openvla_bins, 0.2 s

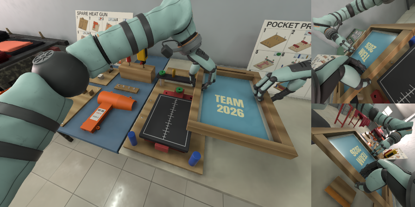R 320 -16 340, 2 68 73, -94 -23 25, 15, tips 13 26 104, 20 54 105, 5 53 106. L 140 -60 387, 2 68 73, -94 -23 24, 15, tips 13 -26 104, 20 -54 105, 5 -54 105. Base. Head 4 32. Camera 1251, -2 -68 -73

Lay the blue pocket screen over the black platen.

126 128 128 128 128 128 0 128 128 128 128 128 128 128 128 128 126 128 128 128 128 128 0 128 128 128 128 128 128 128 128 128 128 128 128 128 128
